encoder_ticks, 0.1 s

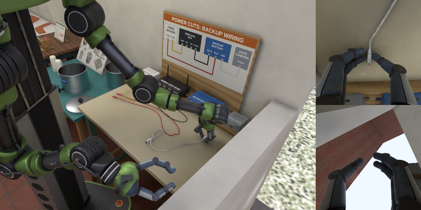R joints 1 -19 141 -16 -57 -52, 531 -202 324, 93 35 -8, -26 81 53, 22, tips 0 -20 146, 12 19 147, -12 19 147. L joints 1 34 50 -31 -112 -41, 618 300 17, 6 10 -99, -79 61 1, 16, tips 0 16 146, 12 -17 146, -12 -16 147. Torso joints 695. Base. Camera 593 -575 865, -20 77 -61, 96 27 2
2058,1828,3652,1863,1403,1454,22,0,-20,146,12,19,147,-12,19,147,2063,2438,2621,1693,771,1576,16,0,16,146,12,-17,146,-12,-16,147,695,0,0,2048

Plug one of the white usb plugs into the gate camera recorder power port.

2057,1829,3653,1862,1401,1455,22,0,-21,146,12,18,146,-12,18,147,2063,2439,2613,1693,774,1581,9,0,11,146,12,-14,147,-12,-11,147,695,0,0,2048
